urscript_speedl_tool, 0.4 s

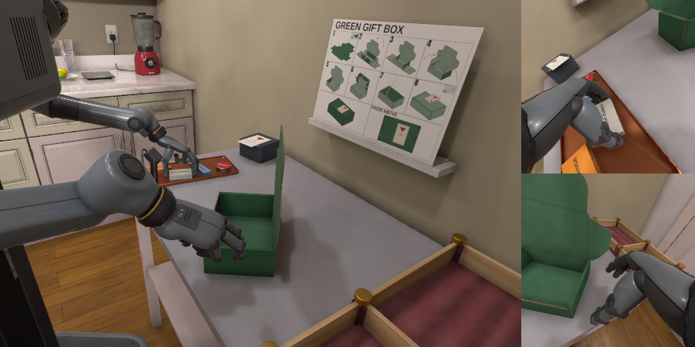R -74 393 480, 9 91 40, 98 0 -21, 84, tips 17 -4 124, 28 97 124, 6 97 125, -13 40 67. L -254 507 996, 8 97 -22, -96 1 -29, 72, tips 16 -4 123, 28 -91 124, 6 -92 124, -13 -40 60. Base. Camera 529, 2 45 89, 100 -4 0

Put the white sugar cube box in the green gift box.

speedl(in_tool([0.000, 0.000, 0.000, 0.00, 0.00, 0.00]), a=5) # right
rq_move(32) # right
set_thumb([0.000, 0.000, 0.000]) # right
set_index([0.000, 0.000, 0.000]) # right
set_middle([0.000, 0.000, 0.000]) # right
set_ring([0.000, 0.000, 0.000]) # right
speedl(in_tool([0.081, 0.001, -0.087, -0.01, 0.00, 0.08]), a=5) # left
rq_move(104) # left
set_thumb([0.000, 0.000, 0.000]) # left
set_index([0.000, 0.000, 0.000]) # left
set_middle([0.000, 0.000, 0.000]) # left
set_ring([0.000, -0.003, -0.006]) # left
set_base([0.000, 0.000, 0.000])
